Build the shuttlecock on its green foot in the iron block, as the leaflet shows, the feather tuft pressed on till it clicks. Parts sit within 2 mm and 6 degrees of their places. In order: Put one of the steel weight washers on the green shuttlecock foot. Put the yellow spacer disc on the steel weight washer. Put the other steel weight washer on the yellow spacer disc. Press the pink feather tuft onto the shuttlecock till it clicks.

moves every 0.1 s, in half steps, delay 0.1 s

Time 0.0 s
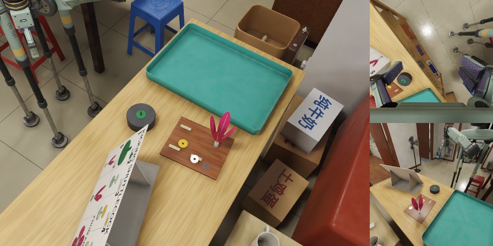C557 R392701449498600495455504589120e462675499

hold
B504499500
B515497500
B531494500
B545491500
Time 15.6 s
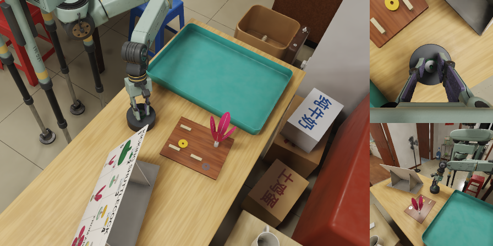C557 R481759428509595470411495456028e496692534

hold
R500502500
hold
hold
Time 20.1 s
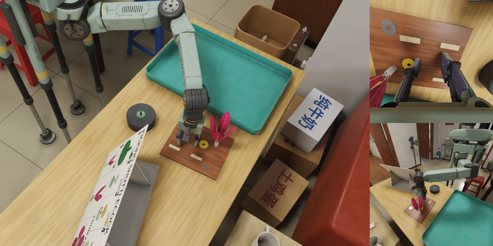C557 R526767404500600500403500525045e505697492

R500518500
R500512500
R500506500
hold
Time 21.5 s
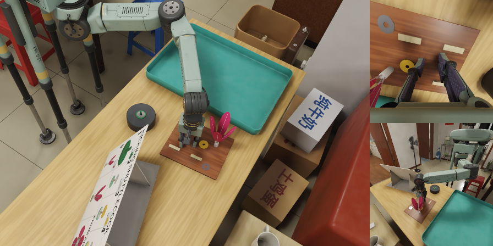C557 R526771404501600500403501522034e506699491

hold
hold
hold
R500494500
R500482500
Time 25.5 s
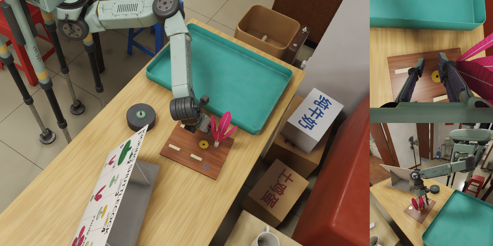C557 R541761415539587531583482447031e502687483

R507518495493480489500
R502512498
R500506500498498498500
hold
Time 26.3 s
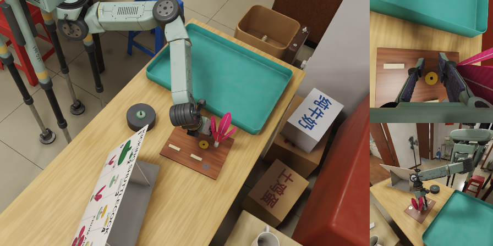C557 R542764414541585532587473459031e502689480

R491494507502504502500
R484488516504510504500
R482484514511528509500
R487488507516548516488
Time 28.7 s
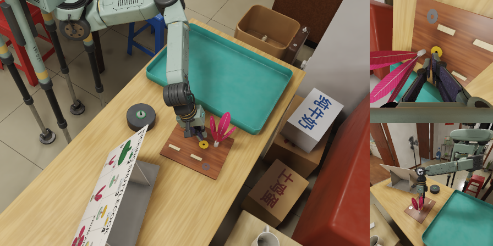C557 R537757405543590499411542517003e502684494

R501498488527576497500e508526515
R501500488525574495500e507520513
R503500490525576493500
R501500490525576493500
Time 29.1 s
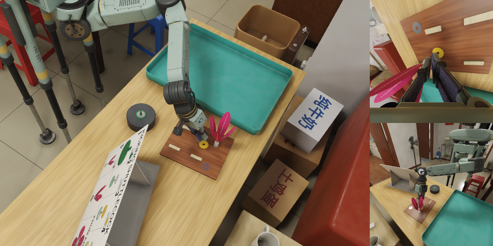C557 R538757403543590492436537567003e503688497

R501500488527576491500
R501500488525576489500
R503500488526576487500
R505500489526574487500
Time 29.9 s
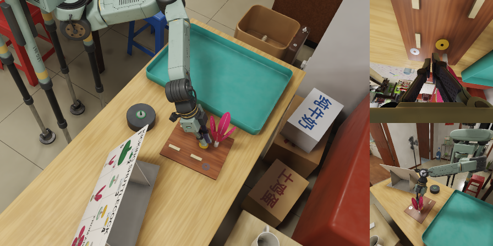C557 R539758398543588478538504592003e502686499

R507508489525572479500
R509510489525570479500
R509510491522562480500
R509512491516548484500
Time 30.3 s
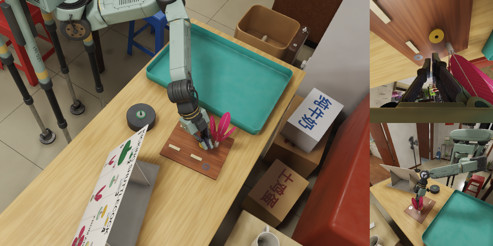C557 R541759395543586472577481561003e502686500

R507520491509528491500
R507526493
R505518494
hold
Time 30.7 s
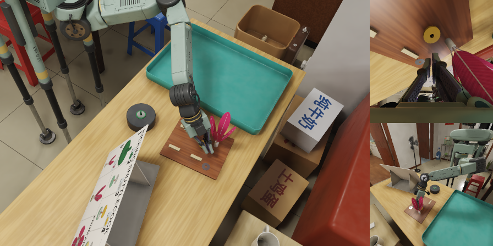C557 R542764394542585469585474545003e503688499

hold
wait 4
R500510502
R500520502
R500526502
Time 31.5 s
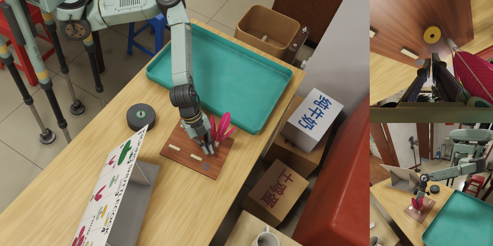C557 R542764394543585469585474545003e503688499

R500524502
R498516504
R497508506
R499502506
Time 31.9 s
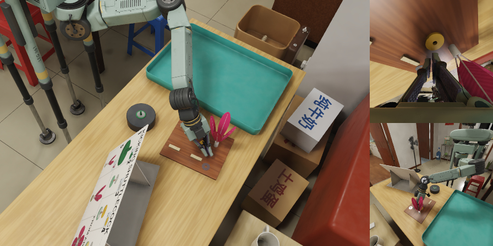C557 R542769394542585469585474545003e504691499

R499500508
R497500510
R494500513
R494500513
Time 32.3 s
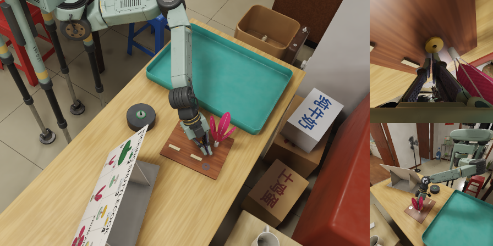C557 R542769396543585469585474545003e504690500

R494500513
R494500513
R494502515
R496502514
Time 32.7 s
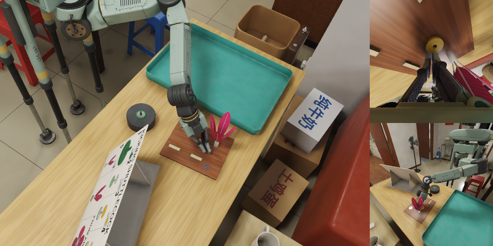C557 R540769399543585469585474545003e503689503

R496502514
R494502513
R494502513
R494500513
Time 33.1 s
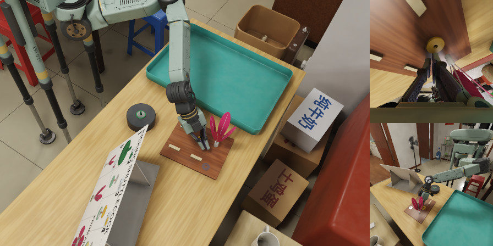C557 R540769402543585469585474545003e503689506

R496500514
R496500514
R494500513
R494502513
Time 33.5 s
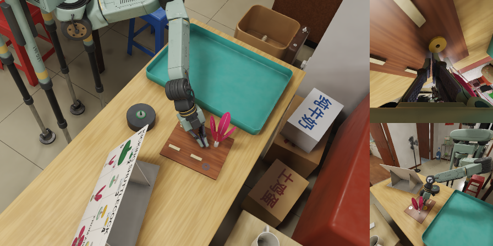C557 R539769404543585469585474545003e502688508

R496502514
R496500514
R494500513
hold
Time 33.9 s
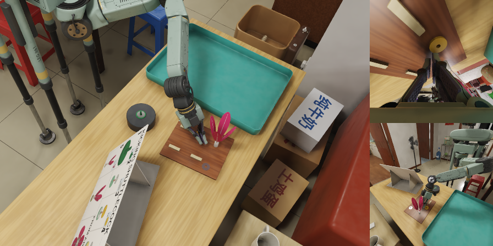C557 R538769407543585469585474545003e502687511

hold
hold
R500490500
R500480500
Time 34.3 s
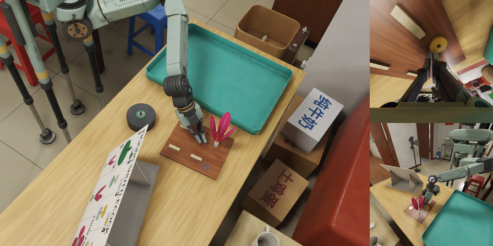C557 R537769408543585469585474545003e501687512

R500466496500506500500
R499464494500512500500
R499470490500516500500
R497486490500516500500
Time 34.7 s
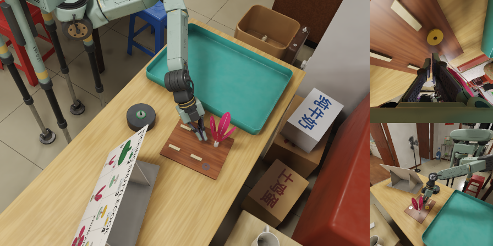C557 R537763407541585467587474541003e500684513

R499504492500512500500
R498516496
R498514498500502500500
hold
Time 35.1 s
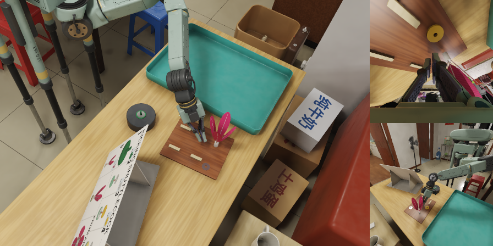C557 R537764406539585464590474534003e500685513

R500500500
hold
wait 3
R500498504496490504512
R501496508491476509524
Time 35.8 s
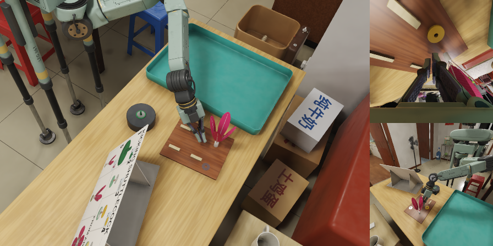C557 R537764406538585464590474535003e500685513

R501496512486460517500
R500496514481448522523
R502494514477438524500
R502494514475432525500
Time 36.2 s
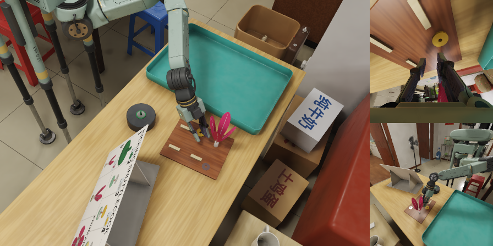C557 R537763408538586466577490563030e500686515

R501494512475428525500
R501494512475428525500
R501496512475428525500
R502496514475426523500
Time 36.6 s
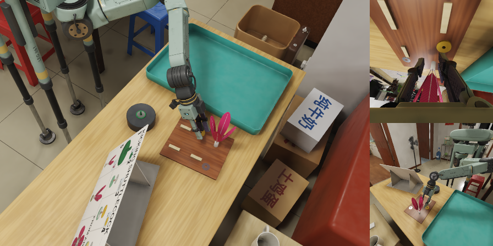C557 R537761411539587471536515592032e500688516

R503496512475426523500
R501494510473426521500e504516504
R501496510473426521500
R501496510474426519500
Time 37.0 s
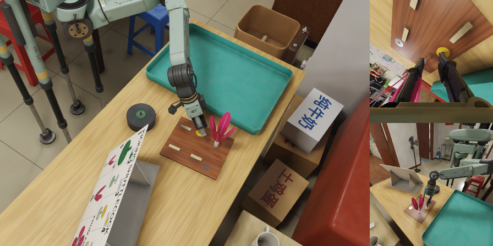C557 R537760414539589475480534592032e501690517

R503496512476426517500
R503496510476426517500
R503496510474424517500
R501498510474424517500
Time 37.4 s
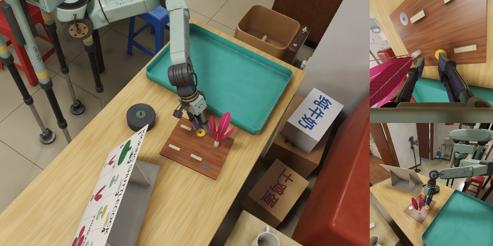C557 R538760416539590480433543561032e501692517

R501498510474424515500
R503496510474426513500
R503496510474426513500
R503496510474424513500
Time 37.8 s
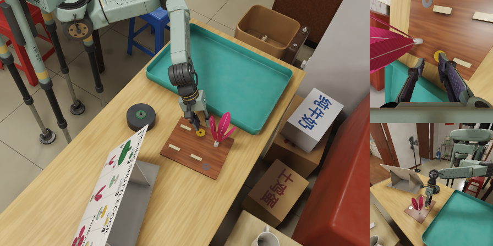C557 R538759418539591484409541508032e502694517

R503498510475424511500
R503498510475424511500
R503498510475424509500
R503496510475422509500
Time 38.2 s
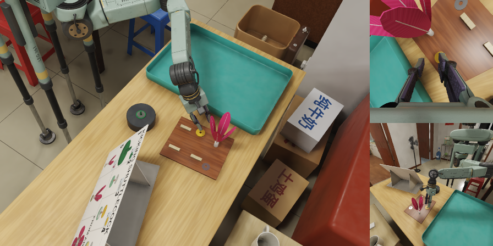C557 R539758420539592488417529451032e502696517

R505498511475424507500
R505498513475424507500
R507500511475424505500
R507500511475424505500
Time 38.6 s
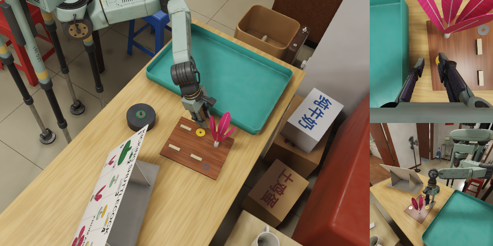C557 R540758423538592493455512411032e503697517

R509502509475422503500
R511504507475422503500
R514508504474424501500
R514510502474424501500
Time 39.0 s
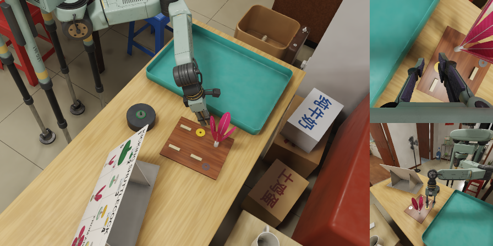C557 R542758425538592498509494401032e504700515

R514512502478434502500e505524491
R514512500484450500500e505524489
R512520499492470499500
R510524499
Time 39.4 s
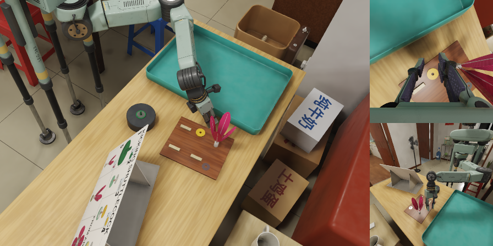C557 R545761425538592501549481415032e505704513

R506520501
hold
hold
hold
hold
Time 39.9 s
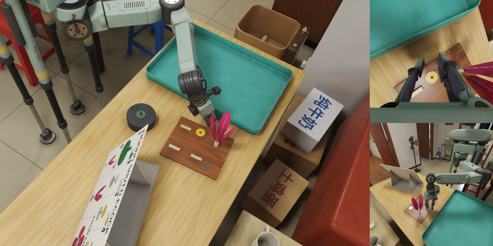C557 R546764425538592502551481416032e505706512

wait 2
R500502500498500500474
R500506500
R500512500500500500500
R498516498
R498520498
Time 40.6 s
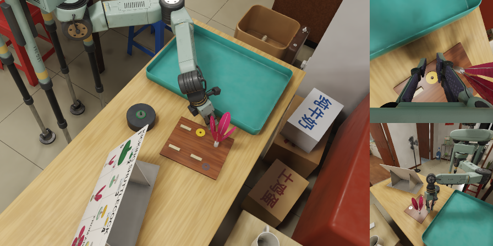C557 R546765425539592501551480416019e505707513

R498520498
R498516498
R496508496
R494502495
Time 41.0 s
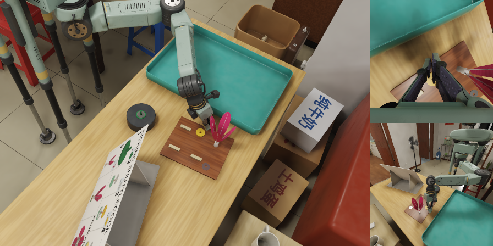C557 R545769424539592502551480416003e505709512

R492500495
R491500495
R489500493
R489500491
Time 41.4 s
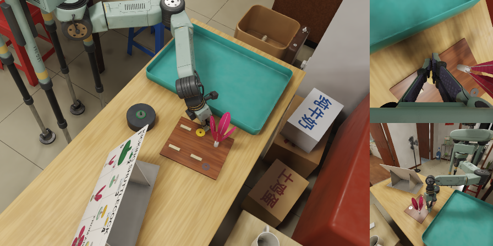C557 R544770423539592502551480416003e505709512

R489500491
R487502490
R487502492
R489502493
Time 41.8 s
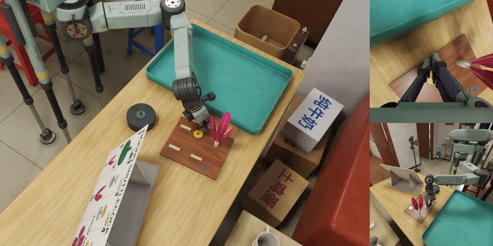C557 R541770421539592502551480416003e506709510

R489500493
R489500491
R489500491
R489500493
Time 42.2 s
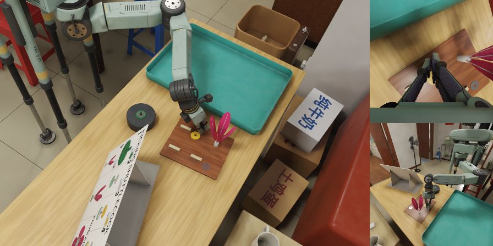C557 R539770420539592501551480416003e506709509

R489500493
R489500491
R489500491
R492500495
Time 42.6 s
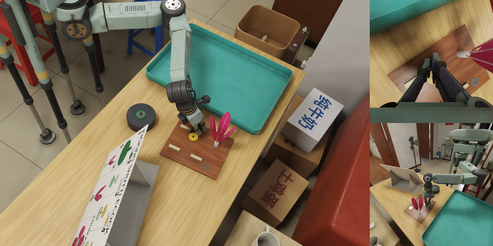C557 R537770418539592502551480416003e506709507

hold
hold
hold
R500490504
R497480508500502500500
